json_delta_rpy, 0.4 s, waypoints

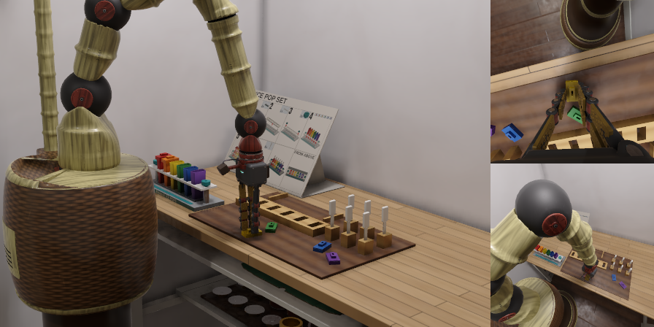R 422 -167 39, 1 0 -100, -3 100 0, 24. Base. Camera -406 -1923 767, 40 87 -28, 91 -42 0

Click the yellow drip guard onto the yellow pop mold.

{"arm": {"position": {"x": -0.1, "y": 0.0, "z": -0.6}, "grip": 0.05}}
